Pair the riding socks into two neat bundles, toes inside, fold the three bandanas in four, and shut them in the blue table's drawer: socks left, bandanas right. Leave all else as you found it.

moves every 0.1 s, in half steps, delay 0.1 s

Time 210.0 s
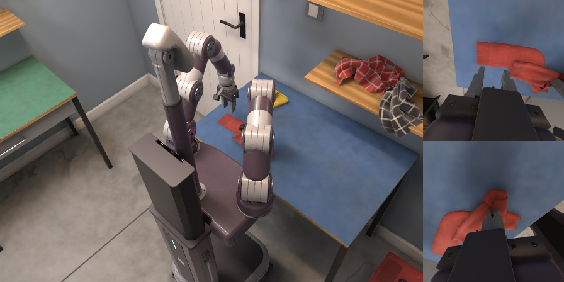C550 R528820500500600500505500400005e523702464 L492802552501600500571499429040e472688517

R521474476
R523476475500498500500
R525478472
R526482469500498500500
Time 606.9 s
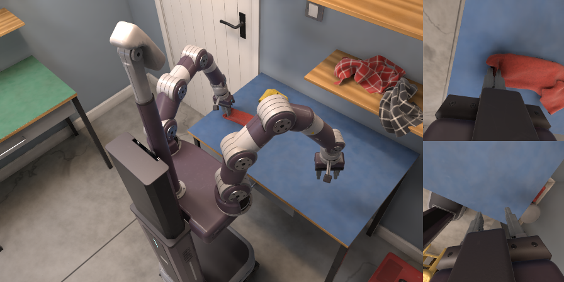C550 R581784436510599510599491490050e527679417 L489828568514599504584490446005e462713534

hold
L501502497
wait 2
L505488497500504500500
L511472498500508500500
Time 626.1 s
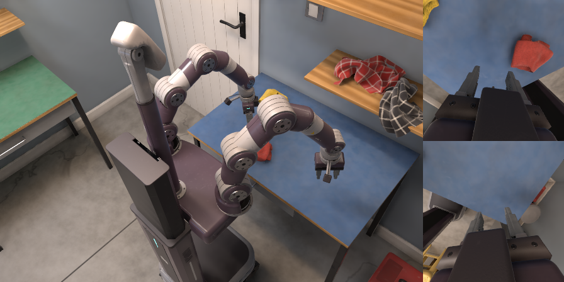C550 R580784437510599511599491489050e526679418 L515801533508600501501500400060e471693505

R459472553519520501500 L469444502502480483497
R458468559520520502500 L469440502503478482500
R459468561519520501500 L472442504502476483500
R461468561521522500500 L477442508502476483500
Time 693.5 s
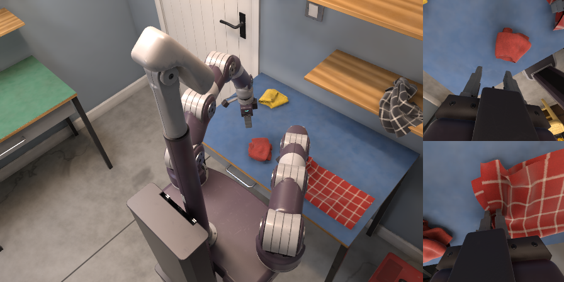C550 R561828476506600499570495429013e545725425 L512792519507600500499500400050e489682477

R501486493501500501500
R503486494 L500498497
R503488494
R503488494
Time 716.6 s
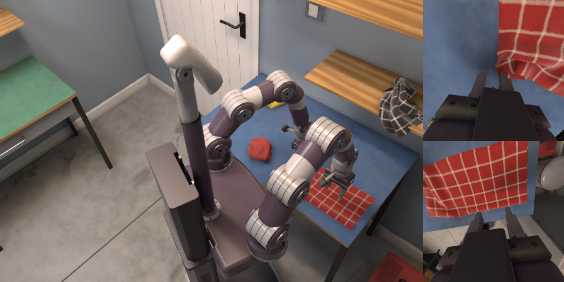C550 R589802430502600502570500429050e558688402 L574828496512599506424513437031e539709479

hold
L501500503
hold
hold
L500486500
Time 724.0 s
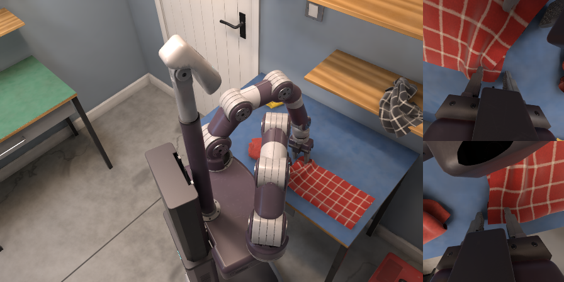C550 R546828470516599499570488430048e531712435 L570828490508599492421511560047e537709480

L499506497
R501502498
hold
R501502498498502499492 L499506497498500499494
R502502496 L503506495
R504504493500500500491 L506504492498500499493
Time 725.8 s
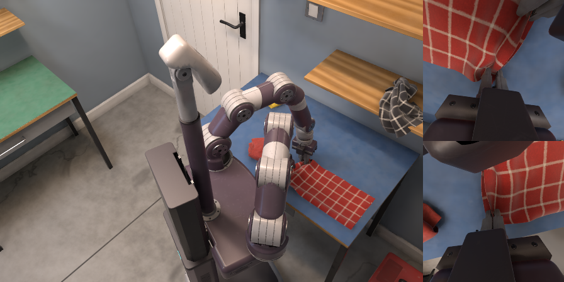C550 R549829467516599499570488429007e533711434 L573829487508599492420511560012e539710478

R504502493 L505504494
hold
hold
hold
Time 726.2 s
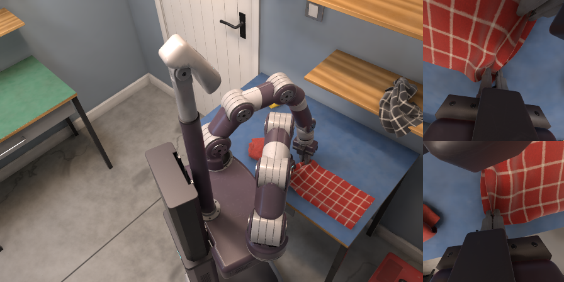C550 R549829466516599499570488429006e533711434 L574829487508599492421511560012e539711478

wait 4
R501500494 L505500496
R502496492 L505496494
R502492492 L505492494501500498500
R499490493 L503492495
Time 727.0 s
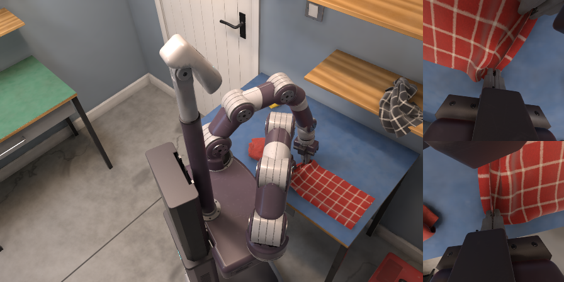C550 R550828465516599499570488429006e533710433 L575828486508599491421512560004e539710478

R499488493 L502490496
R501488494 L505488496500500500495
R501488494500500500495 L505486496
R502490492 L505488496
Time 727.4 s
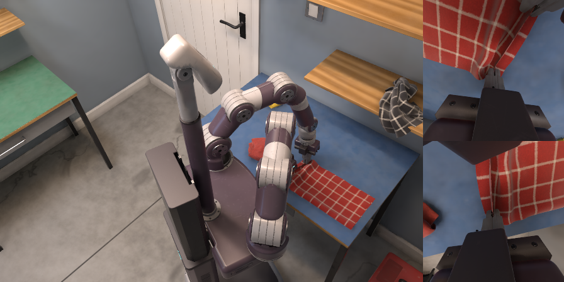C550 R550826464516599499570488429002e534708432 L576826486508599492421512560002e539708477

R501490494 L505490496
R501490494 L505488496
R502488492 L505488496
R502488492 L505488496
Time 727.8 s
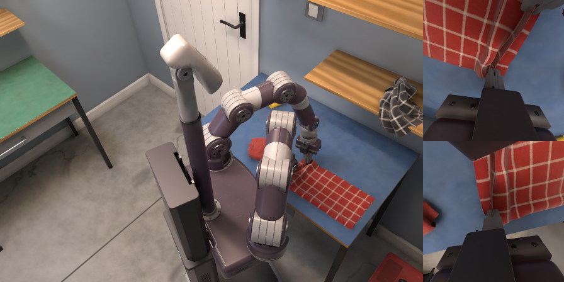C550 R551824463516599499570488429002e534706431 L577824485508599492421512560002e539707476

R502490492 L505490496
R502490492 L506490497
R502488492 L506488497
R500488491 L507488495
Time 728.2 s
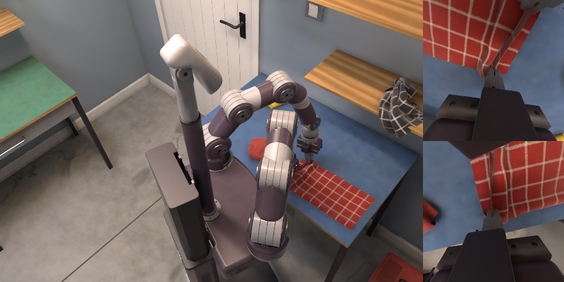C550 R552822462516599499570488429002e534704429 L578822484508599491421511560002e538706475

R500490491 L507488495
R502490492 L508488497
R503490490 L508488497
R501490489 L509488496
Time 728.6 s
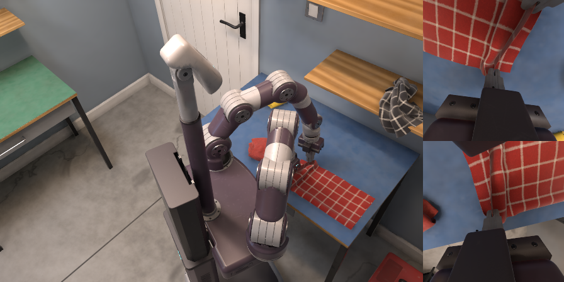C550 R553820461516599499570488429002e535702428 L579820483508599491421511560002e538705474

R500490491 L507488495
R500488491 L507488495
R501488489 L509488496
R501490489 L508490497
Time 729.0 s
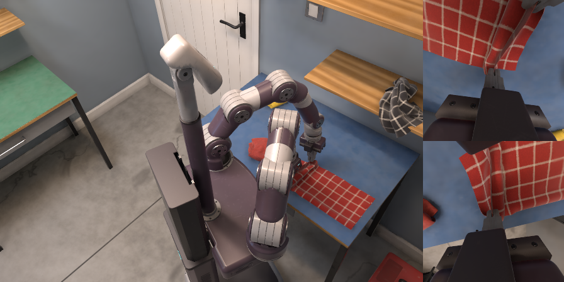C550 R553817460516599499570488429002e535700427 L580817482508599491421511560002e538703473

R501490489 L508490497
R503490490 L509488496
R503490490 L509488496
hold
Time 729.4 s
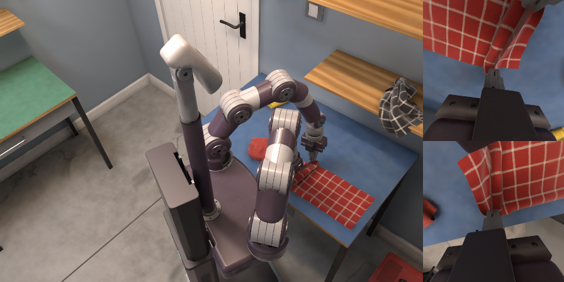C550 R555816459516599499570488429002e535699425 L581816481508599491421511560002e538702472

L504496500
hold
hold
R495506502 L497506505503496499500
R491516509 L490514511504494502500
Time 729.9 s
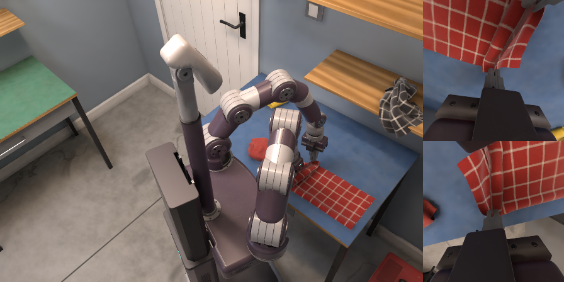C550 R555816459516599499570488429002e535699426 L581816481508599492420511559002e538703472

R488526514 L485524517505492503500
R488532519 L481530519507492504500
R486530518 L483532516507492504500
R485526515 L487528511
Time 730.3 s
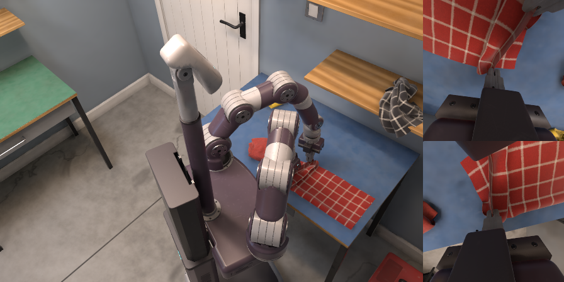C550 R552822463516599499570488429002e534705430 L577822485505600496417507555002e539706474

R488520510 L490522506
R490514506 L495514502
R495506502 L496506498
hold
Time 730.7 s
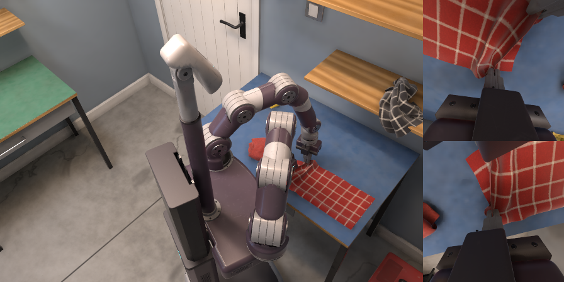C550 R550826465516599499570488429002e533708432 L576826486505600496416506554002e540709475

hold
hold
L494500503500500500514
L488500510500500500529
L487498511
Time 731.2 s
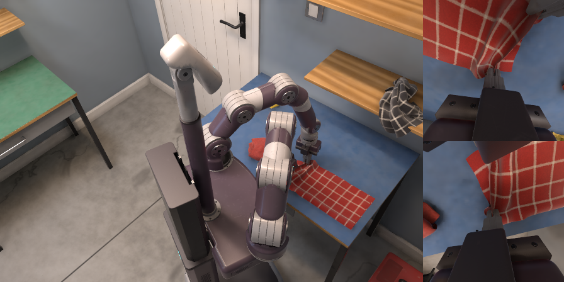C550 R550826465516599499570488429002e534708432 L575826487505600496416506555029e540709476

L487498511500500500516
L486500513
L484502514502498501515
L485502512
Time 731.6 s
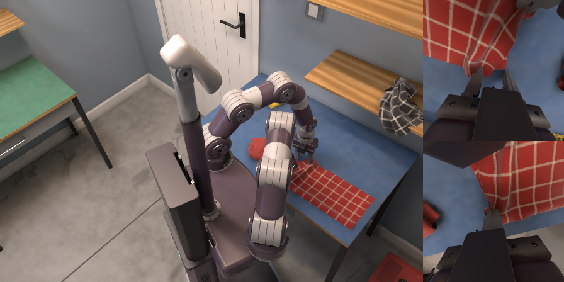C550 R550826465516599499570488429002e533708432 L573826490505600496416506555047e539708478

L488500510500500500500
L495498502
L502494496
L507486490
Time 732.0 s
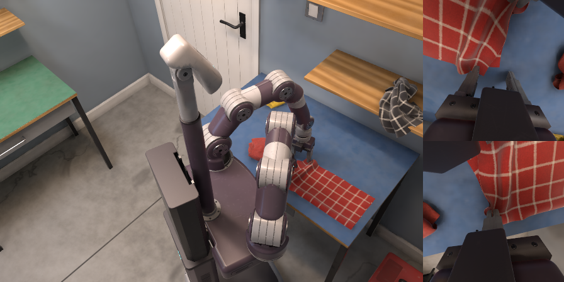C550 R550826465516599499570488429002e533708432 L571827492505600496416506554062e538708479

L512478486500500500505
L517472480
L519470476
L513480484500500500497
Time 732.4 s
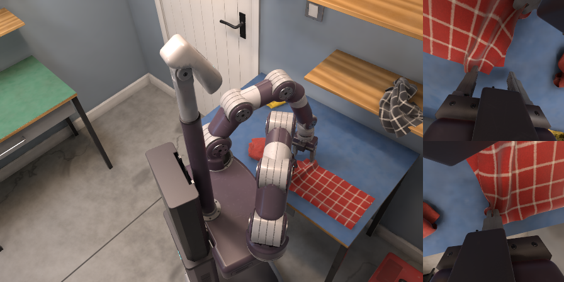C550 R550826465516599499570488429002e533708432 L574822489505600496416506554067e538705476

hold
hold
hold
L499498497
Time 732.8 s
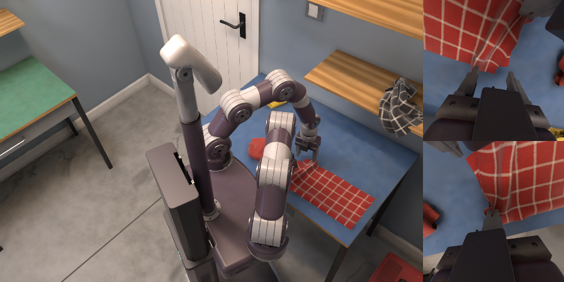C550 R550826465516599499570488429002e534708432 L575821487505600496416506554064e538705475

hold
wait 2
L496502491502504501500
L494506481504508502497
L494510477503512504500
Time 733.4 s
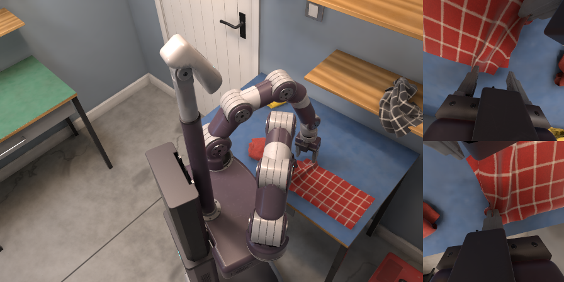C550 R550826465516599499570488429002e533708432 L574821486504600497418505557061e538705474

L493516478503512504500
L494518486503510504500
L497518492504508502500
L499514497
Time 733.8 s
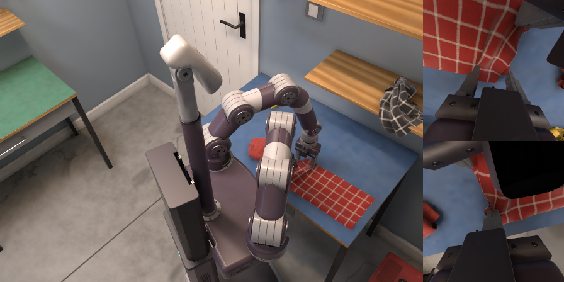C550 R550826465516599499570488429002e534708432 L574826483501600499422501563061e540708472

L498510499
L498506499
hold
hold
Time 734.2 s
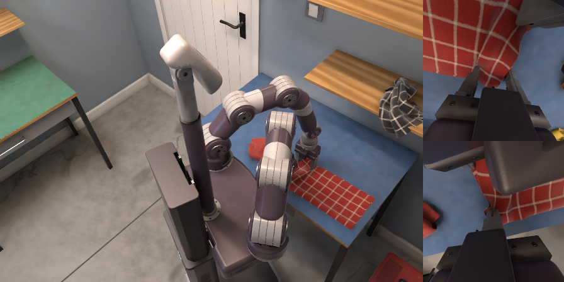C550 R550826465516599499570488429002e533708432 L574827483501600499423501563061e541709472

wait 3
L499502497
L499504497
L498504499
L498504499
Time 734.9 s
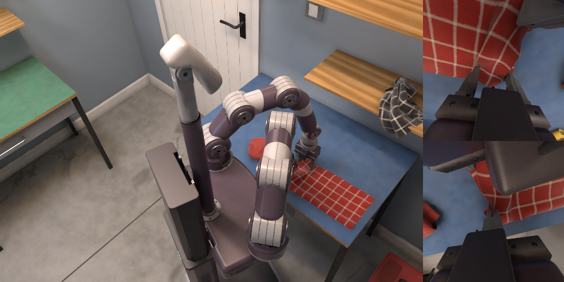C550 R550826465516599499570488429002e533708432 L574828482501600499422501563061e541710472

L499504497500500500497
L501504498500500500509
L498504499
L498504499
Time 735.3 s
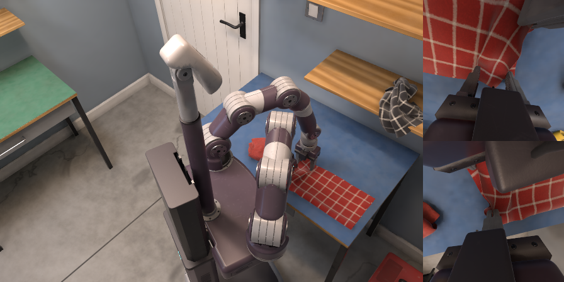C550 R550826465516599499570488429002e534708432 L574829482501600499422502563059e542710472

hold
hold
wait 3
L499504497500500500490
L502504496500500500490
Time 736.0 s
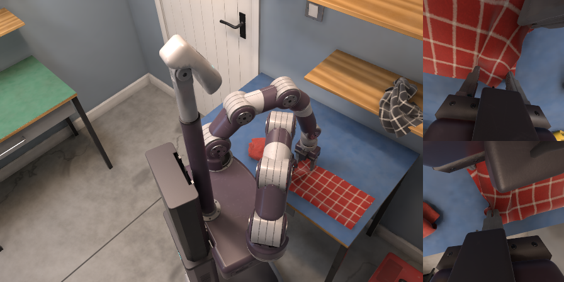C550 R550826465516599499570488429002e534708432 L574829482501600499422502563059e542710472

L503504495500500500495
L505504494
L506504492500500500492
L506504492
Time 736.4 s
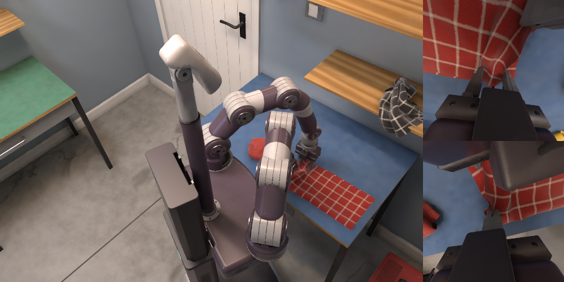C550 R550826465516599499570488429002e534708432 L575829482502600499422502563038e542710472

L506504492500500500494
L506502492
L505504491498500499494
L506504492
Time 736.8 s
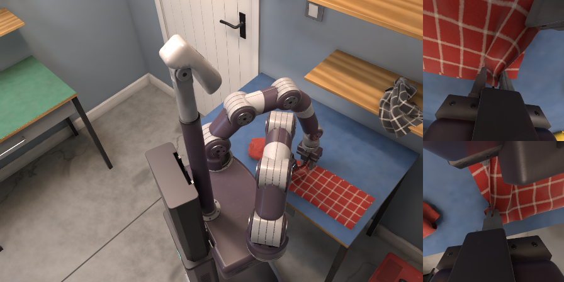C550 R550826465516599499570488429002e534708432 L576829481502600499422502563031e542711471

L504504493500500500493
L506504492
L505502491498502499493
L506504492
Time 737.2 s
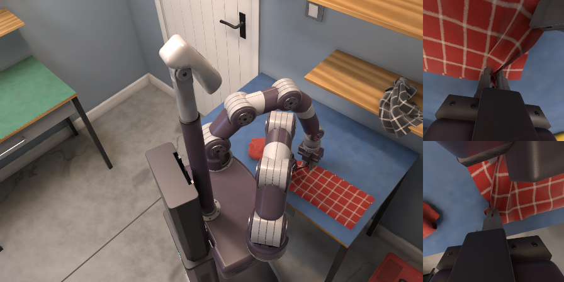C550 R550826465516599499570488429002e534708432 L577829480503600498422503563012e543711470

L505504494496500498496
L506504492497500496500
L504502493497500496495
L505502494
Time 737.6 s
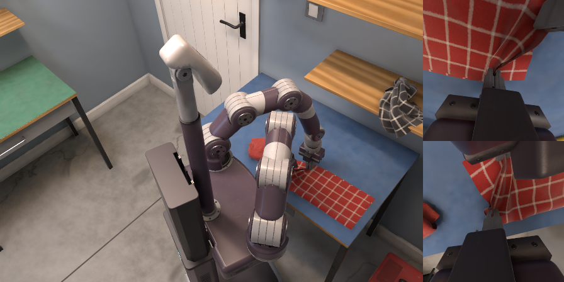C550 R550826465516599499570488429002e534708432 L578829479504600497423506563002e543711470

L505504496
hold
hold
hold
R501488494 L505490494
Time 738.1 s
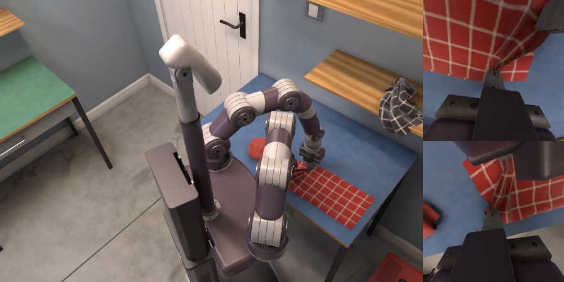C550 R550826465516599499569488429002e534708432 L579829478505600496423506563002e543711470

R505472491 L507474490
R509458487501500503500 L511458488499498497500
R513448480501500503500 L515450485
R518448473 L517450480498500499500
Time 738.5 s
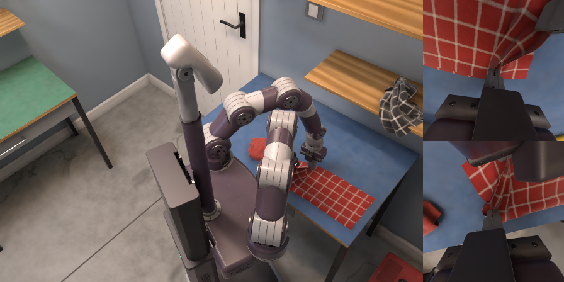C550 R552819463515599500570489429002e535701428 L580823476506600495422507563002e541706468

R524452472501500503500 L521452477498500499500
R529456470 L525454474
R531460467 L526458473496500498500
R533466463500500500500 L526464471
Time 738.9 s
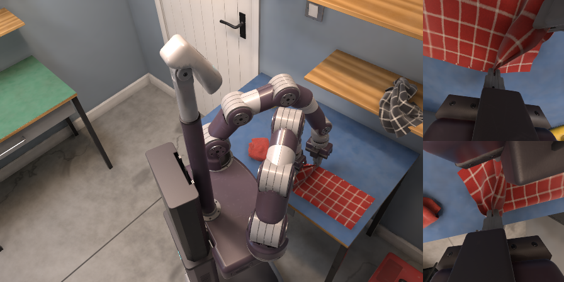C550 R558809457514599501570491429002e538693420 L585813472506600495422508562002e539701465

R534470461 L527468469
R536474460500500500500 L527474466498500499500
R539478460501500503500 L529476466
R540482458 L531480467499498497500
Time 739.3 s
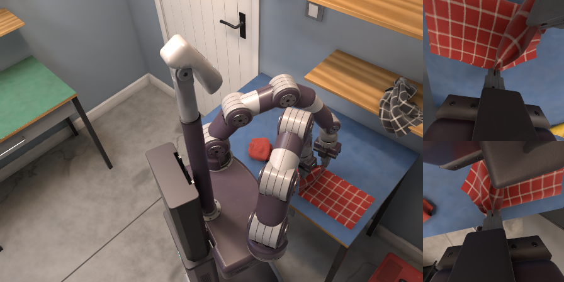C550 R566803449513599501570492429002e542688413 L591807465507600493422510562002e540699461

R540486458 L531484467497498496500
R538490457500500500500 L529490466
R538494457 L529492466
R541500456500500500500 L531496467498500499500
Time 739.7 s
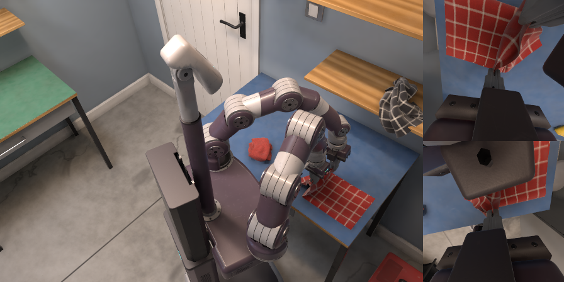C550 R575801440511599502570493429002e547685406 L598804458508599492422511561002e542701457

R540504458500500500500 L529502466
R540508458500500500500 L529506466497498496500
R537510459500500500500 L529506466
R537514459502500501500 L528510467
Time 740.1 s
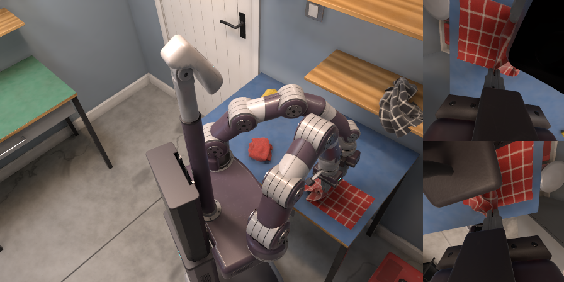C550 R584802431510599503570494429002e553686402 L605805451509599491422513561002e545706453

R537520459 L528516467498500499500
R536524462500500500500 L527520469496500498500
R534528466500500500500 L526524473
R531534467 L525528474497500496500
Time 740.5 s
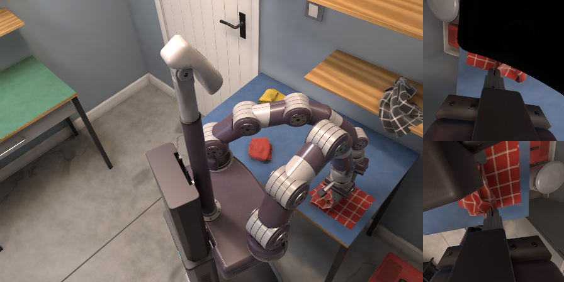C550 R593807422509600504571496429002e561690399 L612809444510599490422514560002e550713450

R528538467500500500500 L523534474497498496500
R526540471502500501500 L519538476
R522544475 L515540481
R516544481500500500500 L512542486497500496500
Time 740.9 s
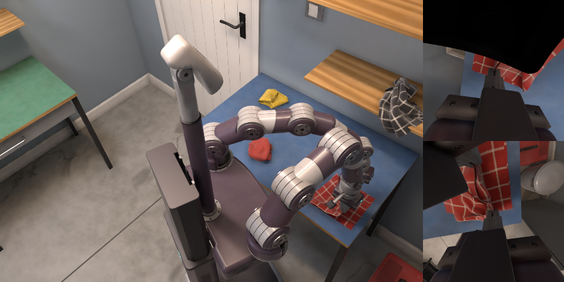C550 R599816415508600504571498429002e570697397 L617817439511599489421515560002e553722447

R512540486500500500500 L508540489
R506532492 L505530494
R503522495502500501500 L502520496499498497500
R499510497
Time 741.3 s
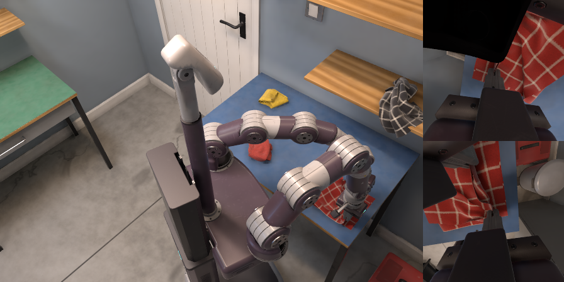C550 R602824413507600505571498429002e574703397 L619825436512599488421517560002e555729447

R498502499500500500500 L497500501
R497498501
hold
hold
